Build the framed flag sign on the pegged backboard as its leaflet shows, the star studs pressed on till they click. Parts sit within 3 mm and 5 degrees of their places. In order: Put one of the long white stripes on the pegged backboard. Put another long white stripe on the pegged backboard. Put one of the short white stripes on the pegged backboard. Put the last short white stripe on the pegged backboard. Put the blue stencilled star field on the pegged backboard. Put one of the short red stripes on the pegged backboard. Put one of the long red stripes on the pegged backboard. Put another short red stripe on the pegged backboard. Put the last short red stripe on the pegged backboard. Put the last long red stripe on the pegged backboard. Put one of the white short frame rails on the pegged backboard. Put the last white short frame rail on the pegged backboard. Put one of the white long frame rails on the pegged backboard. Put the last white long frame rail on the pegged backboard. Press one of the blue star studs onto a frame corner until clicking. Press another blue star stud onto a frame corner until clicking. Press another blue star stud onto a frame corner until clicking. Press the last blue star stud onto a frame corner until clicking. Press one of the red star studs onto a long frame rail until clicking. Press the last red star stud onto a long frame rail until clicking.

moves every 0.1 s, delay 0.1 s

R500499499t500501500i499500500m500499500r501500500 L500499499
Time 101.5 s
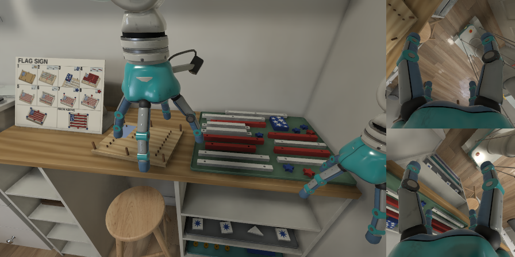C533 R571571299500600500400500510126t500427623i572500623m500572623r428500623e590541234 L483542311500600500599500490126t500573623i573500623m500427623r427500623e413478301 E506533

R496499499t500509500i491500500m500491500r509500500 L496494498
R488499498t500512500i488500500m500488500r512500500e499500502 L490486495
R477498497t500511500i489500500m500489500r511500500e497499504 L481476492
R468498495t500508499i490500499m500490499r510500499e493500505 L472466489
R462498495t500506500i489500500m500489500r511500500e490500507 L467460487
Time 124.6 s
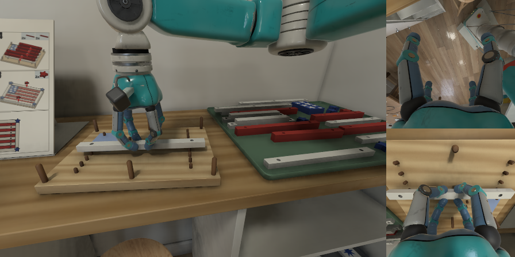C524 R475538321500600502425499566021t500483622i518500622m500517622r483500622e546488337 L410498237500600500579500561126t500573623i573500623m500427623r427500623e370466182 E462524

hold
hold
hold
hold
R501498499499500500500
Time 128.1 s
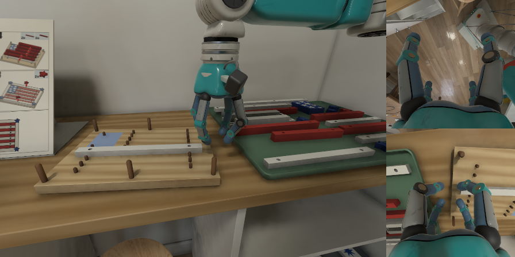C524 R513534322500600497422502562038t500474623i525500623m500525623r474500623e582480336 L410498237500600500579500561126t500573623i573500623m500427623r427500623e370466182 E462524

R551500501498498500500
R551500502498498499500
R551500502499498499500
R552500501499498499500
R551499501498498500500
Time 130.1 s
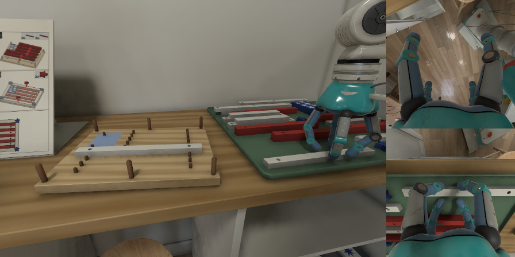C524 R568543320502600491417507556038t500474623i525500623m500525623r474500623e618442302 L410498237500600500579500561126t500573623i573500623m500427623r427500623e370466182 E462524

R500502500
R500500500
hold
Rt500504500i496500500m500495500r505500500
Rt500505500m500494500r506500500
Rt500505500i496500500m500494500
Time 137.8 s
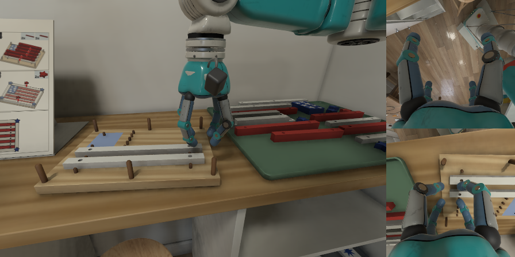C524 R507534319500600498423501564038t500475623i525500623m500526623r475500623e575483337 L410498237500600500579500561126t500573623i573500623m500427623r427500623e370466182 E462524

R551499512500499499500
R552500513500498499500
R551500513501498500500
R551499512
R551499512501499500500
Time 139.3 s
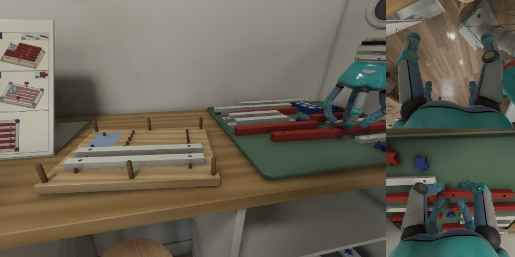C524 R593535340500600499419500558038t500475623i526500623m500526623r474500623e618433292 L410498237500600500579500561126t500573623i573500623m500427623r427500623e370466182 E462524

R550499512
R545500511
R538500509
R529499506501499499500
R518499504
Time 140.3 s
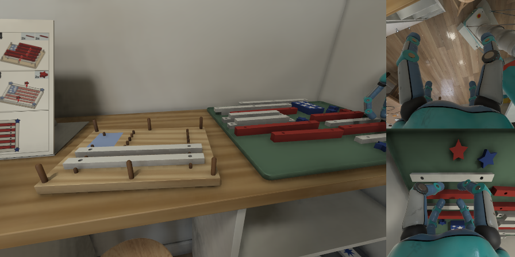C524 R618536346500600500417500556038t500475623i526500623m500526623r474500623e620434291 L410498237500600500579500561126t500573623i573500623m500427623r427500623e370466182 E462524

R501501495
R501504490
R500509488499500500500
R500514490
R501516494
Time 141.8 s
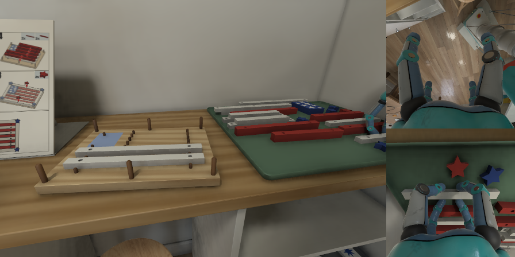C524 R618545341500600499418501557031t500478623i523500623m500523623r477500623e620436294 L410498237500600500579500561126t500573623i573500623m500427623r427500623e370466182 E462524

Rt500504500i495500500m500495500
Rt500501500m500495500r502500500
Rt500512494i482500491m500482491r517500492
Rt500522486i469500479m500469478r531500479
Rt500524485i468500477m500468476r532500478
Rt500520488i472500481m500472481r528500482
Rt500519489r527500483
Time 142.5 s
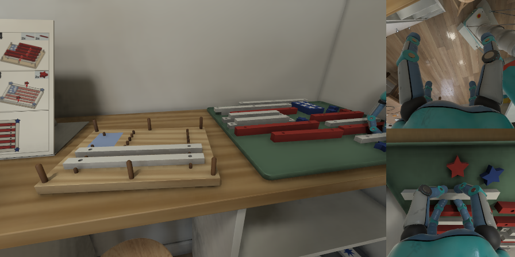C524 R618545341500600499418500557021t500483622i517500622m500517623r482500622e620436294 L410498237500600500579500561126t500573623i573500623m500427623r427500623e370466182 E462524

hold
hold
R500490500
R498481500
R490478499
R479481499
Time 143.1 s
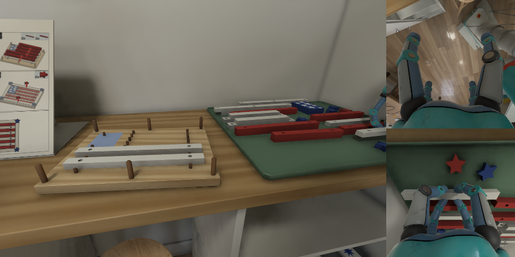C524 R617540341500600499418500557021t500483622i517500622m500518623r482500622e620435292 L410498237500600500579500561126t500573623i573500623m500427623r427500623e370466182 E462524

R465487499
R454491499500501501500
R448493498
R447495498500501500500
R447497498500502500500
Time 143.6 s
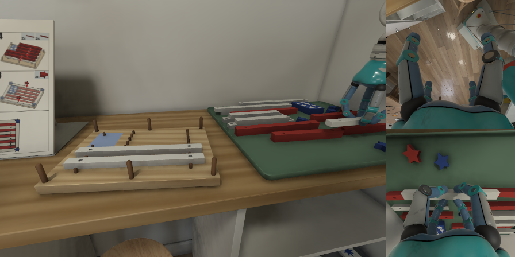C524 R595534341500600500418500558021t500483622i517500622m500517623r482500622e618432291 L410498237500600500579500561126t500573623i573500623m500427623r427500623e370466182 E462524

R447497499
R447496499500501501500
R447496498500502501500
R446496498
R447497499499502501500
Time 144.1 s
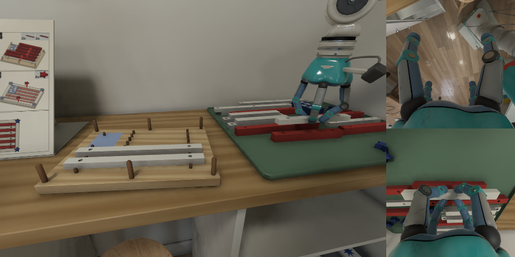C524 R563533340500600500420500560021t500483622i517500622m500517623r482500622e617446306 L410498237500600500579500561126t500573623i573500623m500427623r427500623e370466182 E462524

R447497499
R447496498500502500500
R447496498
R447496498500502501500e463537533
R448497498e459530529
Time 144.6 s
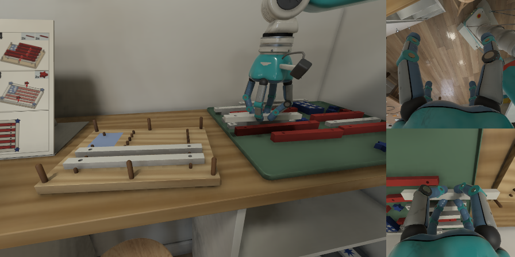C524 R536531340500600500422500562021t500483622i517500622m500517623r482500622e608465322 L410498237500600500579500561126t500573623i573500623m500427623r427500623e370466182 E462524

R448496498500501500500e453525527
R448496498500501500500e450523523
R448496498500501500500e450520518
R448496498e449516514
R448498498500501501500e446510511
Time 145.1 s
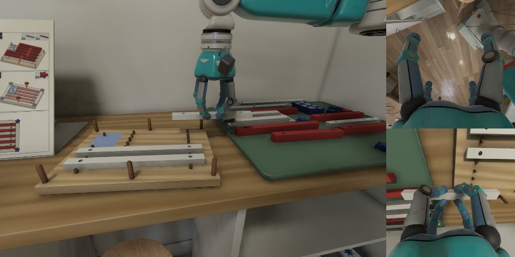C524 R507530340500600499423500564021t500483622i517500622m500517623r482500622e583480335 L410498237500600500579500561126t500573623i573500623m500427623r427500623e370466182 E462524

R448501498e448508507
R452504498501501500500e451509502
R462510498501501500500
R474515499
R487515499
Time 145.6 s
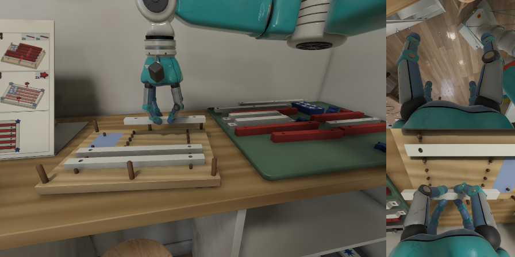C524 R482535339500600500424500565021t500483622i517500622m500517623r482500622e554486338 L410498237500600500579500561126t500573623i573500623m500427623r427500623e370466182 E462524

R495511500
R500505499
R501500499
hold
hold
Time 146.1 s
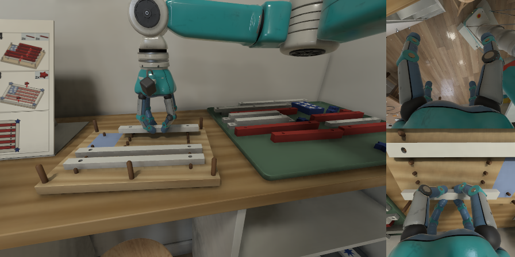C524 R480538339500600500424500565021t500483622i517500622m500517623r482500622e553488338 L410498237500600500579500561126t500573623i573500623m500427623r427500623e370466182 E462524

R501499499499501500500
hold
R500500499
R500502499499500500500
R501504500t500518490i472499481r526499483
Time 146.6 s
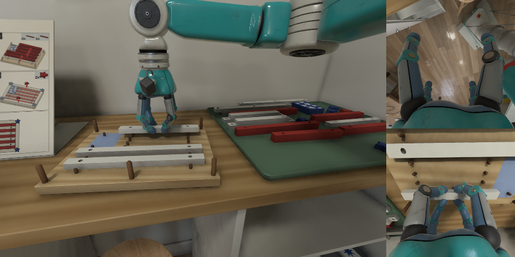C524 R480539339500600499425501566021t500483622i517500622m500517623r482500622e553488338 L410498237500600500579500561126t500573623i573500623m500427623r427500623e370466182 E462524

R501504500
R501504499
R500504499
R500503499
hold
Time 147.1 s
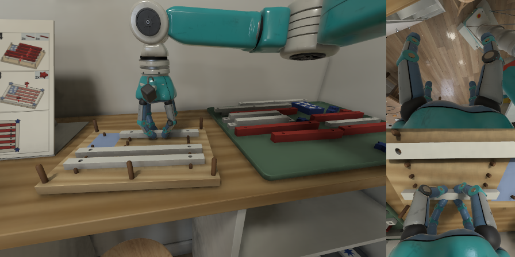C524 R480542339500600498425501566021t500483622i517500622m500517623r482500622e553490337 L410498237500600500579500561126t500573623i573500623m500427623r427500623e370466182 E462524

hold
Rt500514493i478499487m500478487r521499489
Rt500505498i492500497m500492497r508500497
Rt500499500i501500500m500501500r499500500
Rt500498500i502500500m500502500r498500500
Rt500497500i503500500m500503500r497500500
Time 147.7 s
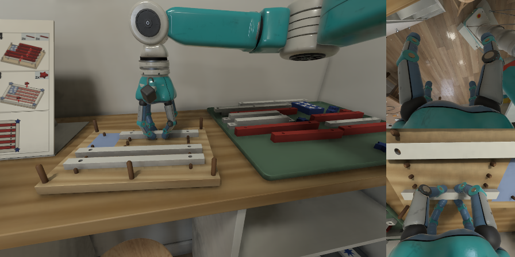C524 R480542339500600498425501566024t500481623i519500623m500519623r481500622e553490337 L410498237500600500579500561126t500573623i573500623m500427623r427500623e370466182 E462524

Rt500497500i503500500m500503500r497500500
Rm500503500
Rm500504500
hold
Rm500504500r501500499
R500498501m500505501r501500500
R500490501
R503482501500502500500m500505501
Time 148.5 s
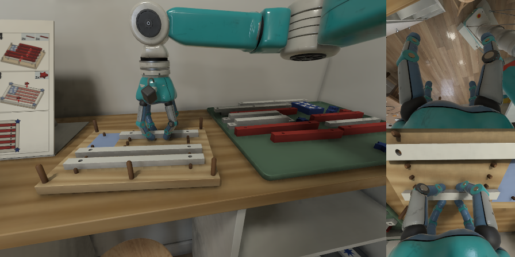C524 R480542339500600498425501566029t500478623i522500623m500520622r478500622e553490337 L410498237500600500579500561126t500573623i573500623m500427623r427500623e370466182 E462524

R515481501500507499500
R530485500500512499500t500498500i503500500m500503500r498500500
R543490500501518500500t500497500m500501500r497500500
R551495499501524500500
R554498498500528500500r498500501
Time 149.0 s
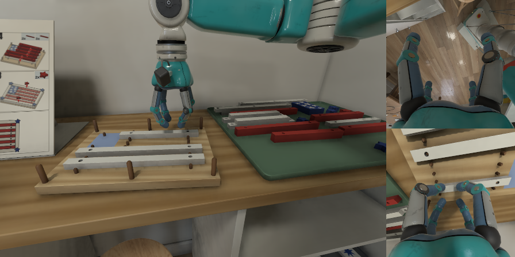C524 R492534340500600500437500578036t500477623i524500623m500526623r477500622e564486338 L410498237500600500579500561126t500573623i573500623m500427623r427500623e370466182 E462524

R554499498500530500500t500499501i501500500r498500501
R551499499501531500500e551483487
R548500500501531500500t500499500
R546500500500532500500
R545499501500532501500
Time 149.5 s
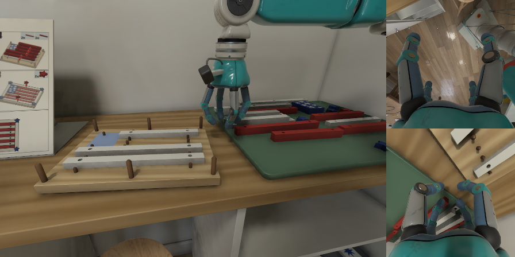C524 R520534339500600501489499599038t500475623i526500623m500526623r474500623e592478332 L410498237500600500579500561126t500573623i573500623m500427623r427500623e370466182 E462524

R544499502501531501500
R543499503501531501500
R542499504501531501500
R541499505501531501500
R541499506501531501500
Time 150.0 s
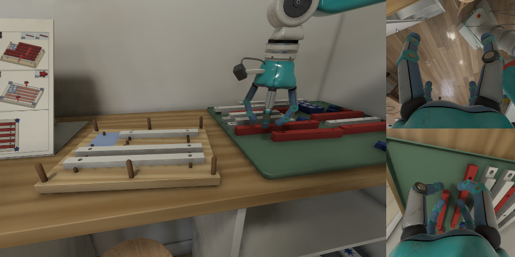C524 R544534340499600503547498588038t500474623i526500623m500526623r474500623e612463318 L410498237500600500579500561126t500573623i573500623m500427623r427500623e370466182 E462524

R541500507500531501500
R541500508500531502500
R542499509501531502500
R543499510501531501500
R543499511501531502500
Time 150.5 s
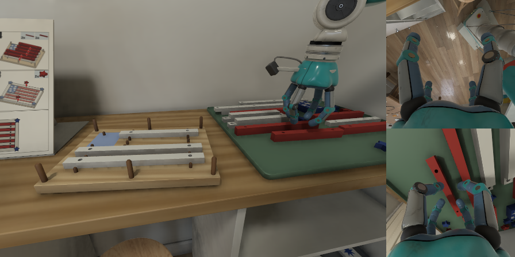C524 R566535344499600504589499546038t500474623i526500623m500526623r474500623e617444305 L410498237500600500579500561126t500573623i573500623m500427623r427500623e370466182 E462524

R544500513501531502500
R546500514501531502500
R548499515501531502500
R550499516501530502500
R550499516501528502500
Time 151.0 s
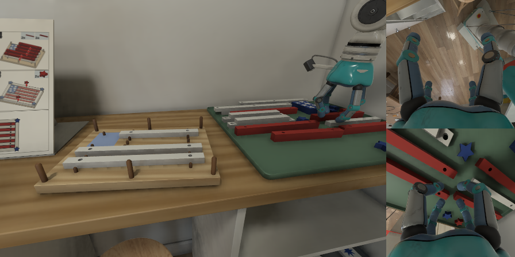C524 R591535351499600506599502488038t500474623i526500623m500526623r474500623e616435298 L410498237500600500579500561126t500573623i573500623m500427623r427500623e370466182 E462524

R549500516501525502500
R543500514500520502500
R535500510500515501500
R524499506501509500500
R515499503501505500500
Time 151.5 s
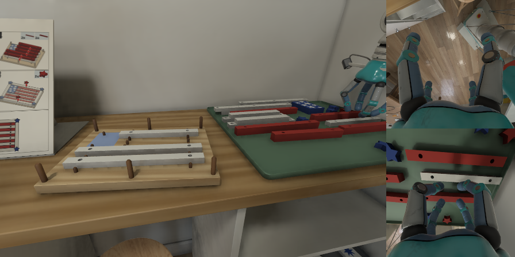C524 R615536359498600508585506447038t500474623i526500623m500526623r474500623e617437298 L410498237500600500579500561126t500573623i573500623m500427623r427500623e370466182 E462524

R507499501
hold
hold
hold
R499501504
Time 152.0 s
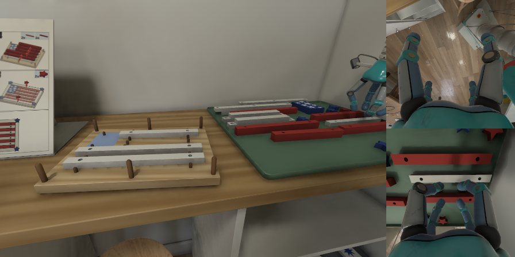C524 R619536360498600508582506444038t500474623i526500623m500526623r474500623e618437299 L410498237500600500579500561126t500573623i573500623m500427623r427500623e370466182 E462524

R499504509
R499509511
R499513509
R499514505500501500500
R499513502
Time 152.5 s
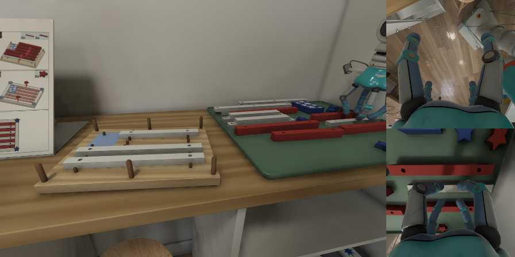C524 R618541365498600508582506444038t500474623i526500623m500526623r474500623e618442302 L410498237500600500579500561126t500573623i573500623m500427623r427500623e370466182 E462524

R500509501
R501505500
hold
hold
Rt500504500i496500500m500496500r504500500
Rt500509500i495500500m500495500r505500500
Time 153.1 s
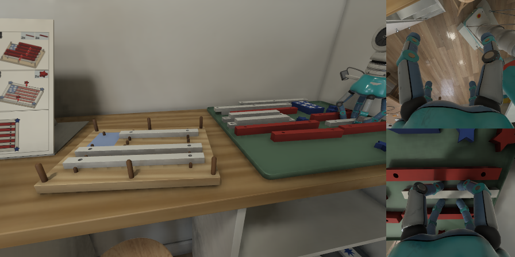C524 R618545365499600508582506443038t500474623i526500623m500526623r474500623e618446304 L410498237500600500579500561126t500573623i573500623m500427623r427500623e370466182 E462524

Rt500504500i495500500r505500500
Rt500505500i495500500m500495500r506500500
Rt500500501i495500500m500495500r503500500
Rt500505498i492500497m500492497r509500496
Rt500518490i475500485m500475485r526500484
Rt500527481i464500471m500465472r537500471
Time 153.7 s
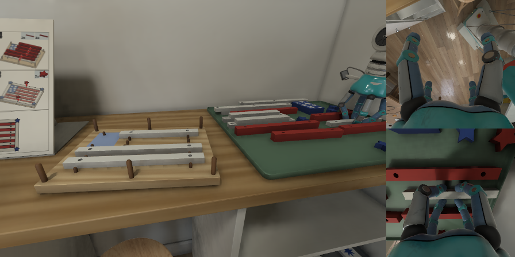C524 R618545365499600508582506443026t500480624i520500624m500519623r480500624e618445304 L410498237500600500579500561126t500573623i573500623m500427623r427500623e370466182 E462524

Rt500524484i467500476m500468477r532500477
R500499499t500522486i469500478m500468477r532500477
Rt500523485i467500475m500466474r534500474
Rt500524484i466500474m500465473r535500473
hold
R500497500
R500489500
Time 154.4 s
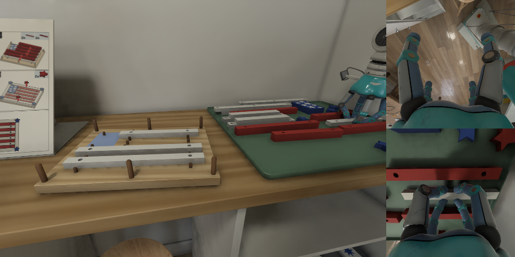C524 R618545365499600508582506443021t500484621i517500622m500518622r482500622e618445304 L410498237500600500579500561126t500573623i573500623m500427623r427500623e370466182 E462524

R498481499500499500500
R488478496500494500500
R476481493500489499500
R462486490499483498500
R451491487499478498500
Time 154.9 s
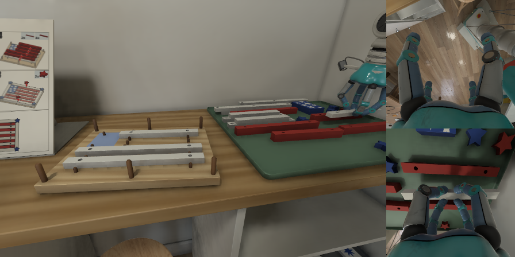C524 R612537364498600508587505450021t500484621i517500622m500518622r482500622e618440301 L410498237500600500579500561126t500573623i573500623m500427623r427500623e370466182 E462524

R447494486499473498500
R447496485499470498500
R449497486499469498500
R450497487499468498500
R452496488499468499500
